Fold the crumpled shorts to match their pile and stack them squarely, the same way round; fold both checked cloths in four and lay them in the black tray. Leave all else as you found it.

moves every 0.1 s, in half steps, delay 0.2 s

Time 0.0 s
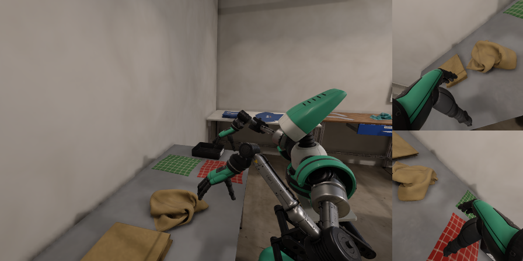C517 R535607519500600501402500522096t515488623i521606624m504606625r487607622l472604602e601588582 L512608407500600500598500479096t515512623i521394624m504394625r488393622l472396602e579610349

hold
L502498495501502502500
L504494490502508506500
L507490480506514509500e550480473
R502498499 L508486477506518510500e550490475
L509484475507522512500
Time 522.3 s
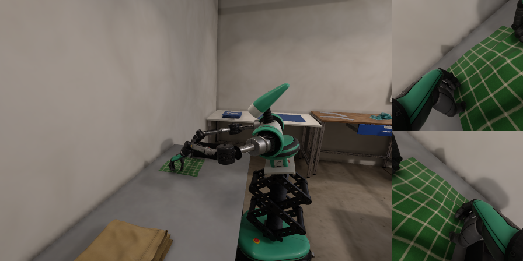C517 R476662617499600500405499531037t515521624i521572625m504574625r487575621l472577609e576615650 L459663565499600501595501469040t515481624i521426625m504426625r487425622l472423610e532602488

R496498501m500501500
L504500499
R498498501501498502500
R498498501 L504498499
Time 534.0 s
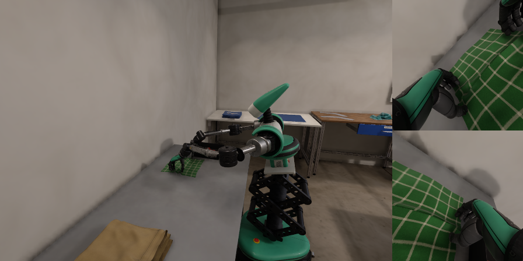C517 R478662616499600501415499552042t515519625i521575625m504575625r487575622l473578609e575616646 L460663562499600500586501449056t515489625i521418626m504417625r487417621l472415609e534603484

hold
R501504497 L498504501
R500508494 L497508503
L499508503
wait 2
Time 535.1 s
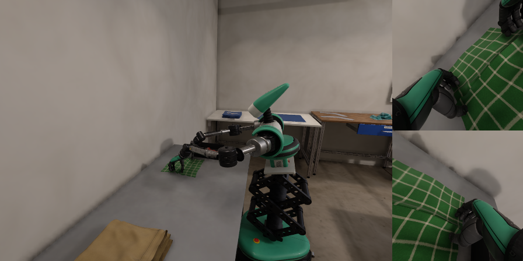C517 R478663615499600501415499552042t515519625i521575625m504575625r487575622l473578609e574616646 L459664562499600501586501449056t515489625i521418626m504417625r487417621l472415609e534604485

R502510499 L502512499
R500512500
hold
Rt500498500 L497514499
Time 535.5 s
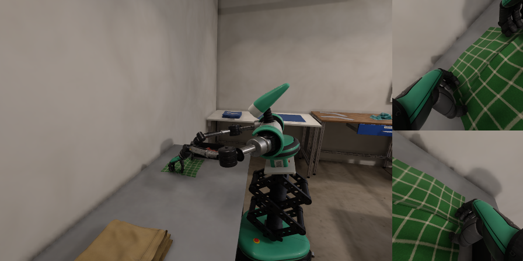C517 R478664615499600500414499552041t515519625i521575625m504575625r487575622l473578609e575617645 L459665563499600501586501449056t514489624i521418626m504417625r487417621l472415609e534604485

hold
Lt502500500
R500512500t500498500
hold
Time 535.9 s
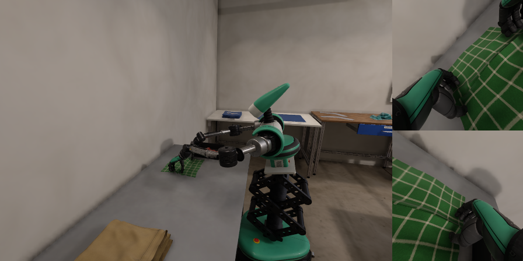C517 R478664615499600500415499552041t515519624i521575625m504575625r487575622l473578609e574617645 L459665563499600500586501449056t514489624i521418626m504418625r487417621l472415609e534604485

hold
Rt500502500i500499500r500496500l500495500 L501512497t501497500i500501500m500501500r500505500l500505500
Rt501506499i500496499m500499500r500495500l500494500 Lt501491500i500504500m500502500r500506500l500506500
Rt501513498i500493499m500497500 L501512497t502484498i500508499m500504499
R500512500t502520496i500490498m500495499 L501512497t503475496i500513498m500507499r500503500
R500512500t502522494i500489498m500493499r500498500l500498500 L501512497t503472494i500514498m500509499r500504500l500503500
R502510499500500500500t501514496i500491498m500494499r500496500l500497500 L503512497t501484497m500508500r500506500l500506500
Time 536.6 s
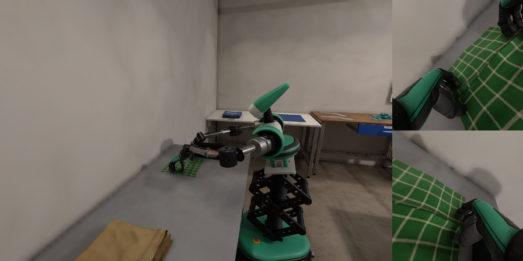C517 R478664615499600501414498552035t515524623i521572625m504574625r487571622l473573609e574617645 L460665562499600500586501449049t514484624i521421626m504420625r487422621l472421609e534604485

R504510499t500505499i500495500m500495501r500495500l500495500 L505512496t500496500m500506500r500508500l500508500
Rt499496502i500499501m500498501r500495500l500495500 L505512496t499505502m500504500r500508500l500508500
R502510499t499493503i500501501r500496500l500495500 L505512496t499506503i500501501m500502501r500505500l500505500
Rt499493503i500502501m500500501r500496500 L504512494499500498500t499510503i500497501m500499501r500499500l500499500
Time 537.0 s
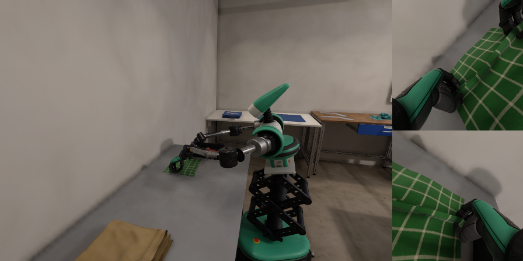C517 R478665615498600501415498552006t517543619i521562623m504567623r487568622l473570609e575617646 L460665562498600501586502449014t517460619i521433624m504429624r487427621l472425609e534605484

R502512499t499495502r500498500 L504512494t499512503i500495501r500496500l500496500
Rt499494502i500504502m500501502r500501500l500501500 L504514494t499513502i500495501m500498501
R502512499t499493503i500505502m500503502 Lt499511502i500498501m500500501r500499500l500499500
R502514499t500498501i500502501m500502501r500499500l500499500 L502516495t500511503m500501501
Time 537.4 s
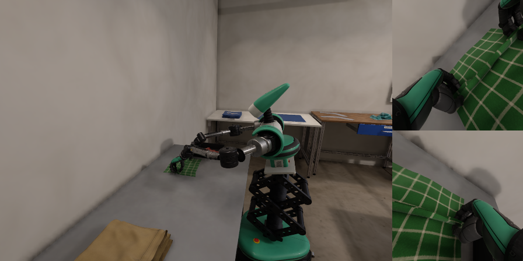C517 R479664615497600501415497552011t516537622i521562624m504565623r487562622l473565609e575617646 L461665562498600502586503449020t516466622i521433624m504430624r487431622l472429610e535605483

R502514499t500504500i500499500m500500501 L502516495t500506502m500500501r500503500l500503500
Rt501506498i500497499m500499500 L504516494t501497500i500503499m500501499r500505500l500505500
Rt501511497i500494499m500497500 Lt501487497i500508498m500504499r500505500l500505500
R502512499t501510497i500494499m500497500r500499500l500499500 L505516496t502479493i500513497m500507498
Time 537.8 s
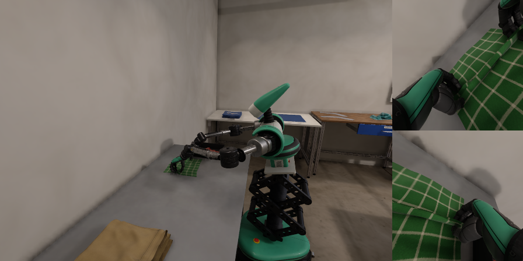C517 R479664615497600501414497552014t515536623i521563625m504566624r487563622l472564609e575617646 L461665562498600501586503449025t515471623i521430625m504430625r487430621l472428610e535605483

Rt501513495i500493498m500496500 L503514497t503476490i500514496m500507498
R502512499i500494498m500497500r500498500l500498500 L503512497t502482492i500511497m500506499r500502500l500503500
Rt501510496i500493498m500497500r500498500l500498500 L504512494t502486494i499510497m500506499r500503500
R504512499r500498500l500498500 Lr500503500l500503500
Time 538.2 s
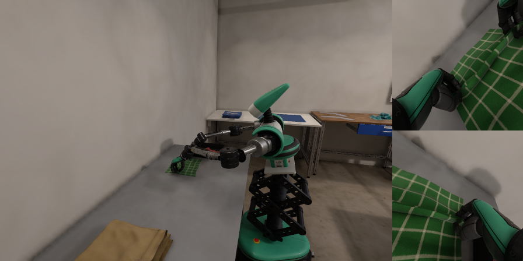C517 R479664615497600501415497552001t516545621i521559624m504562623r487561622l472563609e575618646 L462665561498600501586502449003t516455619i521439623m504436623r487435621l472433610e535605482

Rt501512495i499491498m500497500r500498500 L504514494t502486493i499513496m500506498r500503500l501503500
Ri499491497l500498500 Lt502486493m501506498r500503500l500503500
Rt502516493i499488496m500496499r500498500 L504514494t502485493i500514496m501506499r500503500l500503500
R502514499m500496499l500498500 Li500515496m501506499
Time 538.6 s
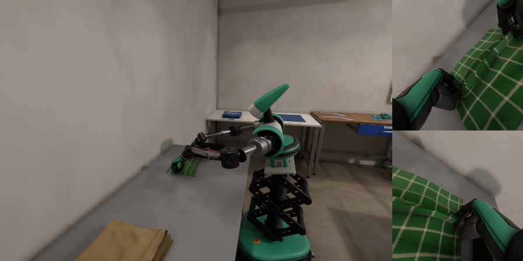C517 R480664615497600501415497552000t516546620i521559624m504560623r488559622l472561609e575618647 L463665561498600502586503449000t517453619i520439624m504438623r487438621l472436610e536605482

R504514499t503519490i499486495m501495498 L505516496t502484492i500515495r500502500
Rt503519490m501495498r500499500l500499500 L505516496499500498500t502483492i499516495m500507498r500502500l500502500
Rt503520489i499484494m500495498r500499500l500499500 Lt502482491i499516494r500502500
R502512499m500495498 L504516494m500507497r500502500l500502500
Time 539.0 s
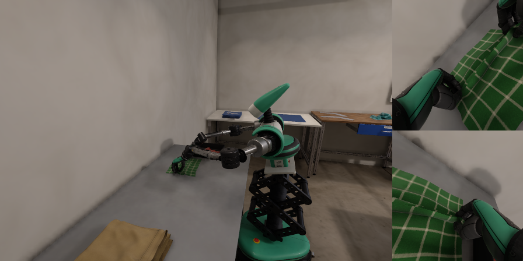C517 R480664614497600501415497552000t515547620i521559624m504559624r488557622l472559609e575618647 L463665561498600502586503449000t517453619i521439624m505440624r487441621l472439610e536605481

Rt504520489r500499500 Lt502482491i500517494m500508497r500502500l500502500
R502514499m500495498
Li500518494
L503516497t502481490r500501500
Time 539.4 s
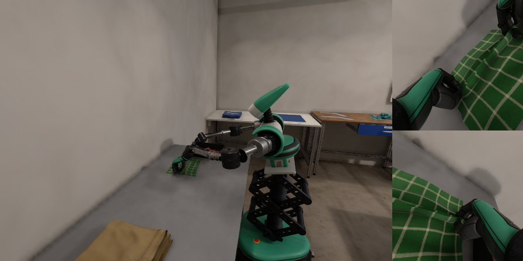C517 R480664614497600501415497552000t515547620i521559624m504558623r488556622l472558609e575618647 L463665560497600502586504449000t517453620i521439625m504440624r487444622l472442610e537605481

Rl500499500 Lm500508497l500501500
R500512500m501495498 Li498518493r500501500
L501516497t501480489i498519493m501508497r500501500
Ll501501500
Rt504520489 Lm501508497r500501500
Lt502479489
Lm500509496r500501500
Ll500501500
R500508500i499483494r500499500 L501512497
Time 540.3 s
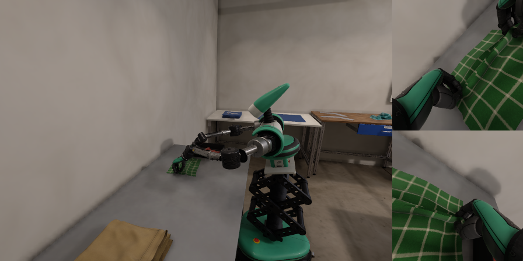C517 R480664614497600501415497552000t515548620i521559624m504558623r488556622l472557609e575618647 L464665560497600502586504449000t518453621i522440626m504442625r487446622l473444610e537605480

R500504500 L501506497
R500496500m500494498 L501498497i498520492r500501500
R501486497t504521489 L501488497
R499478498 L501480497
R500474500i498483493l500499500 L500474500t501479489
R502476499m500494498r500499500 L500474500500498500500
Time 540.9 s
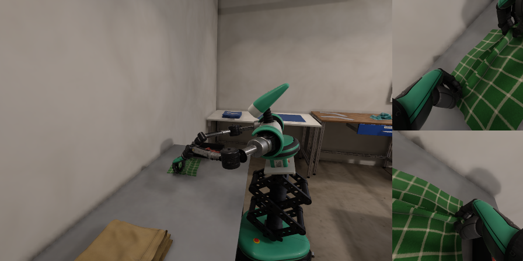C517 R480663614498600501415498552000t515547620i522558625m504558624r488555622l472557609e575617647 L464664560498600502586502449000t518452620i521440626m504444624r487447622l473445610e537604480

R502478499500498500500t504521489 L500474500500496500500
R500478500500496500500 L502476499500494500500
R501476502500494500500 L502476499497494499500l500501500
R503476501500492500500m501493497l500499500 L502476499497494499500i499521492
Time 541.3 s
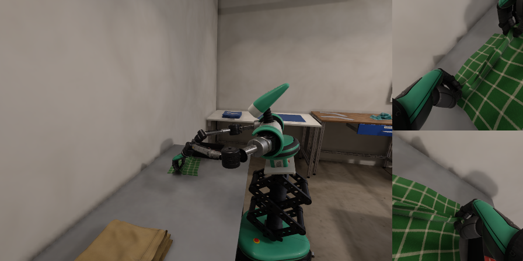C517 R480658614498600501414498551000t515548620i521559625m504557624r488554622l472556609e575615647 L464659560498600502587502450000t518452621i521439626m504445624r487447622l473445610e537603480

R503476501500492500500t504522488 L502474499499494498500r500501500
R502476499499494498500 L503476497500494500500
R502476499501494497500 L503476497500492500500t502478488m500507497
R502476499502494499500r500499500 L503476497498492501500
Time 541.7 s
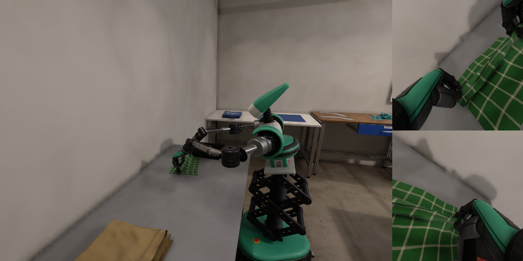C517 R480654614498600501412498547000t515548621i521559625m504557624r488554622l472556609e575614649 L464654560499600501589501454000t518452621i521440626m504445624r487447622l473446610e537602480

R502476499500494500500 L503476497497494499500
R503476501500494500500 L506476498499494498500
R504476500500494500500 L506478498499494498500l500501500
R504480499500494500500 L505482496500494500500i498521491
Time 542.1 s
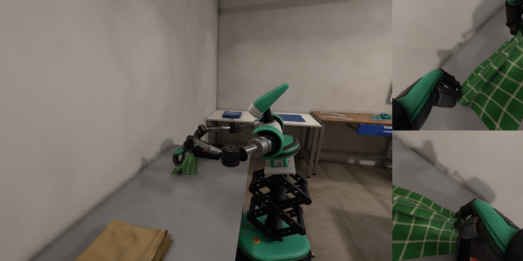C517 R481649614499600501410499544000t515548621i521559625m504557624r488553622l472555609e575612650 L465649559499600500591501459000t518452621i521439626m504445624r487448622l473446610e537600480

R502486499 L503486497
R501492502499498498500 L501492497500498500500
Lt503478488
R501500502500500500500
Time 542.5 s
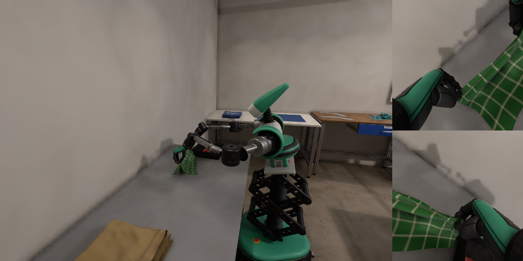C517 R481645614499600501408499540000t515548621i521559625m504557624r488553622l472555609e575610651 L466645559499600500592501462000t516452621i518439626m504445624r487448622l473447610e537600479

hold
hold
hold
R500494500e499490503 L499492498
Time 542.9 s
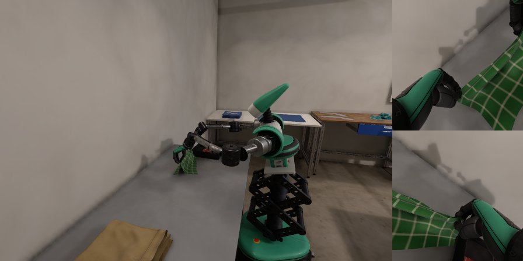C517 R481644614499600501408499540000t515548621i521559625m504557624r488553622l472555609e575610651 L466645559500600500593500462000t516451621i517439626m504445624r487448622l473447610e537599479

R499486498500498500500 L499484496e500490500
R496476495 L496472495500498500500
R494470491500496500500 L497464493
R494466491501496502500 L496462491501496502500
R496466491 L496460489
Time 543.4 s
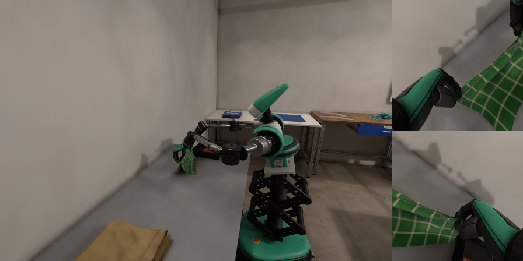C517 R481642613499600501408499539000t515548621i521559625m504557624r488553622l472555609e575608651 L465642558499600500593500463000t516451621i517439626m504445624r487448622l473447610e537598479

R496468491500496500500 L496460491
R496466489500496500500 L496460491500498500500
R494466490499496503500 L494462490
R496466489 L494462490500498500500
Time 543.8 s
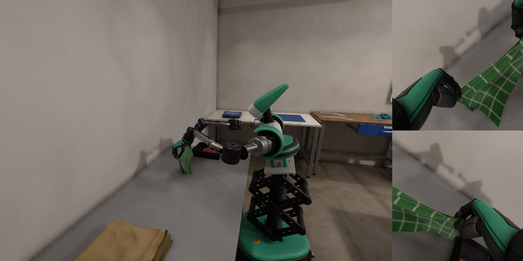C517 R480636611499600501407499537000t515548621i521559625m504557624r488553622l472555609e574605649 L464634556499600500593501464000t516451621i517439626m504445624r487448622l473447610e538596479

R496466489500498500500 L496462489500498500500
R496464489500498500500 L497462488
R496466489500498500500 L496460489500498500500
R497468488500498500500e498472490 L496462489500496500500
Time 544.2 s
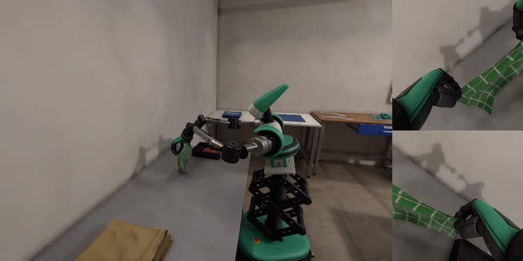C517 R479629609498600501406498535000t515548621i521559625m504557624r488553622l472555609e573602646 L463627554499600500594501465000t516451621i517439626m504445624r487448622l473447610e538595479

R498472490500498500500e499468492 L496468491
R499478492e500472496 L499478492
L500486494
R499496498
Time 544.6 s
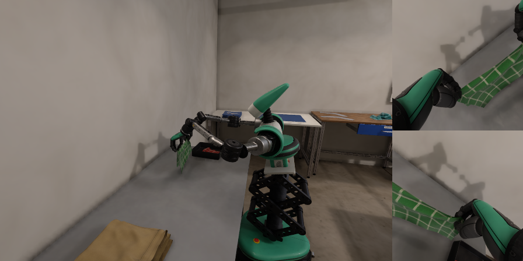C517 R478623607498600501406498533000t515548621i521559625m504557624r488553622l472555609e572597644 L462620552499600500594501467000t516451621i517439626m504445624r487448622l473447610e538593480

hold
L500500500
hold
hold
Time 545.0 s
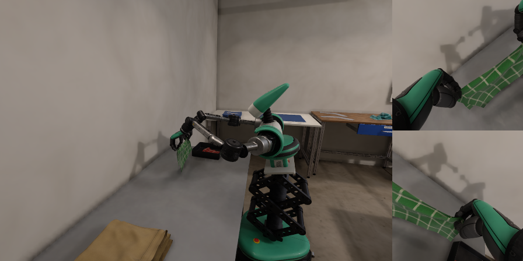C517 R478621606498600501406498533000t515548621i521559625m504557624r488553622l472555609e572595643 L462618552499600500594501467000t516451621i517439626m504445624r487448622l473447610e538592479

hold
hold
hold
hold
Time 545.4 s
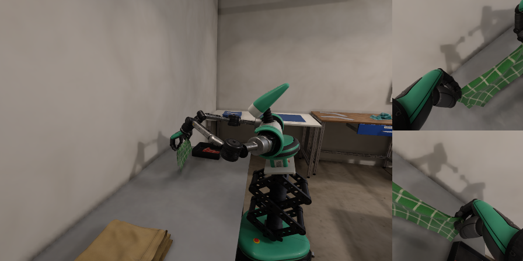C517 R478621606498600501406498533000t515548621i521559625m504557624r488553622l472555609e572595643 L462618552499600500594501467000t516451621i517439626m504445624r487448622l473447610e538592480

hold
hold
hold
hold
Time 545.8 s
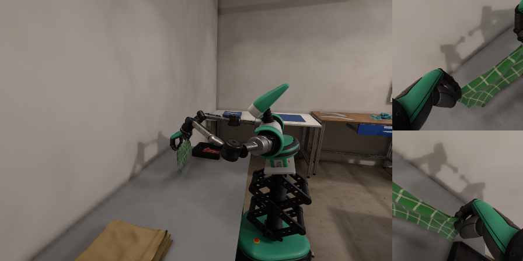C517 R478621606498600501406498533000t515548621i521559625m504557624r488553622l472555609e572595643 L462618552499600500594501467000t516451621i517439626m504445624r487448622l473447610e538592480

hold
hold
R501504502 L502504499
R503508501500498500500 L502510499
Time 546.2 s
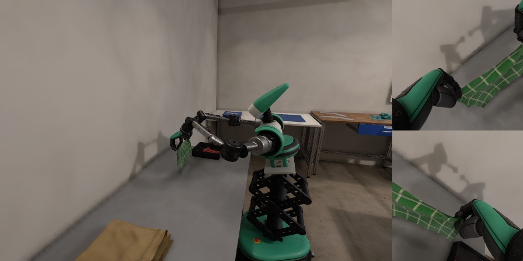C517 R478621606498600501406498533000t515548621i521559625m504557624r488553622l472555609e572595643 L462618552499600500594501467000t516451621i517439626m504445624r487448622l473447610e538592480

R502514499 L504518499500498500500
R504518499500496500500 L506520498
R504520499 L508522499501496502500
R504520500500496500500 L510522498
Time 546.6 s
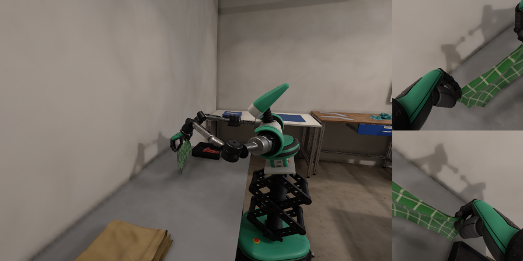C517 R478623606498600501405498532000t515548621i521559625m504557624r488553622l472555609e572596644 L463621551499600500595501468000t516451621i517439626m504445624r487448622l473447610e538593479

R504520500 L512524497500496500500
R504520500500496500500 L512522497
R506516500 L514520498500498500500
R506516500 L516520496500498500500e510498487
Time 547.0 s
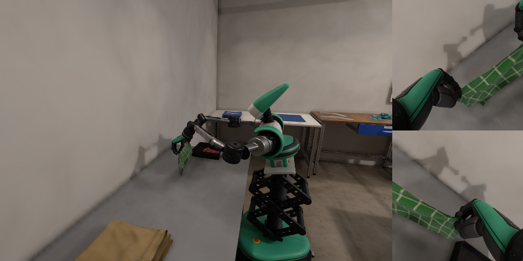C517 R479628606498600500405498530000t515548621i521559625m504557624r488553622l472555609e572598645 L465625551498600500595502470000t516451621i517439626m504445624r487448622l473447610e539595477

R506516500500498500500 L517518495500496500500
R506514498500496500500 L517516495
R506512500 L520516496500498500500
R506512500500498500500 L520514496500498500500
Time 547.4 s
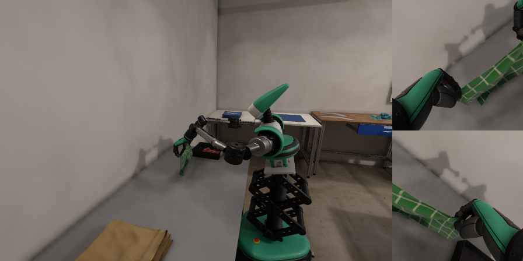C517 R480631606498600501404498528000t515548621i521559625m504557624r488553622l472555609e573601647 L467629550498600500596502472000t516451621i517439626m504445624r487448622l473447610e541595475

R506510500500498500500 L518510497500498500500
R506506498 L514506497
hold
hold
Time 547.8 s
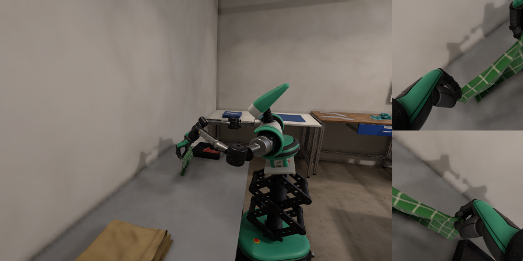C517 R481633606498600501404498526000t515548621i521559625m504557624r488553622l472555609e573602649 L471632550498600500596502473000t516451621i517439626m504445624r487448622l473447610e543596473

hold
hold
hold
R504498500500498500500 L510500498500498500500
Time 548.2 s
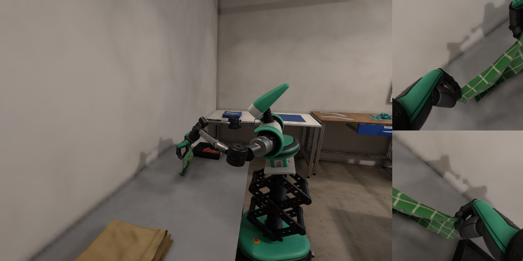C517 R481634606498600501404498526000t515548621i521559625m504557624r488553622l472555609e574603649 L472632550498600500596502473000t516451621i517439626m504445624r487448622l473447610e543596472

R510498498 L518500497
R518500497501496502500 L528500495501496502500
R524500495501496502500 L536500492501496502500
R526500496501496502500 L539502491501496502500
R525498497500496500500 L540502492500496500500
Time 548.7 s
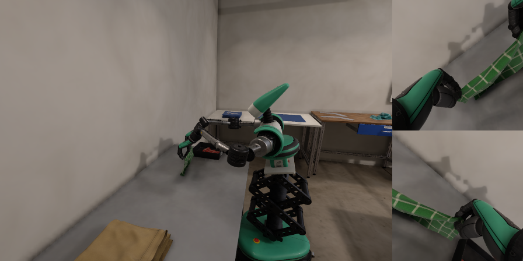C517 R483633605498600501403498525000t515548621i521559625m504557624r488553622l472555609e574603650 L475632549498600500597502475000t516451621i517439626m504445624r487448622l473447610e544596471

R524498495500496500500e510498520 L540504492500496500500
R526500494501496502500 L540504492500496500500
R526502494501496502500 L540508492501496502500
R526504496 L540510492
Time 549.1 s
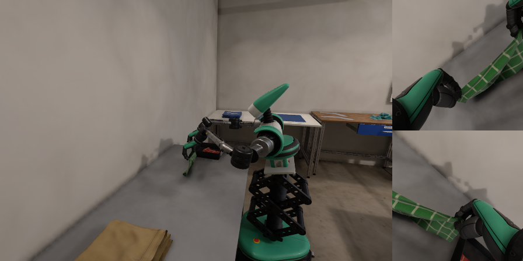C517 R487634604497600501403497522000t515548621i521559625m504557624r488553622l472555609e576604654 L482633548497600501597503478000t516451621i517439626m504445624r487448622l473447610e548597467

R525504497500498500500 L538514493500496500500
R524506495501496502500 L535514495500496500500
R520506496 L528514495
R514506497 L520512496
